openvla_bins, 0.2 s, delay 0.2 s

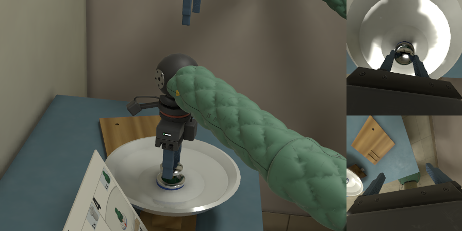R 50 -278 1506, -6 88 47, 26 -44 86, 110. L -4 106 1162, -6 88 47, 26 -44 86, 48. Camera 765, 6 -88 -47

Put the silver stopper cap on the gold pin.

128 128 128 128 128 128 255 128 128 128 128 128 128 88
